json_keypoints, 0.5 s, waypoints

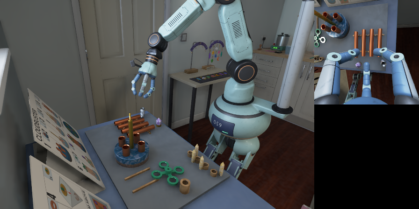R 458 -195 171, 48 14 -86, -47 -79 -39, 39, tips 0 -27 146, 24 13 147, -23 14 147. Base. Camera 896 515 509, -54 -72 -43, -80 60 1
{"arm": {"points": [400.1, -211.0, 274.4, 471.9, -171.3, 182.1, 444.6, -217.8, 159.4], "thumb": [0.0, -27.4, 146.3], "index": [23.8, 13.5, 146.9], "middle": [-23.5, 13.5, 146.6]}, "base": [0.0, 0.0, 0.000]}

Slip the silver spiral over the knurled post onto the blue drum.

{"arm": {"points": [355.6, -247.5, 192.9, 425.4, -221.5, 94.4, 400.5, -272.5, 80.6], "index": [23.8, 13.6, 146.9], "middle": [-23.4, 14.1, 146.6]}}
